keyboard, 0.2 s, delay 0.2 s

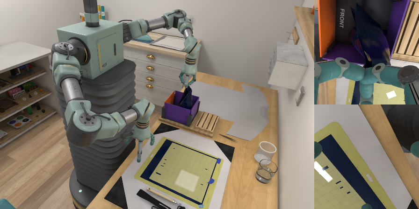R -48 744 730, -8 100 4, -5 -4 100, 125, tips 0 -71 147, 61 35 147, -61 35 146. L 211 610 1128, -1 100 0, 97 1 24, 0, tips 0 -2 132, 10 -6 130, -9 -5 133. Base. Camera 1616, 3 56 83, 100 -5 0

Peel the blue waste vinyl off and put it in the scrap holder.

L> a3 f33 w8 z7
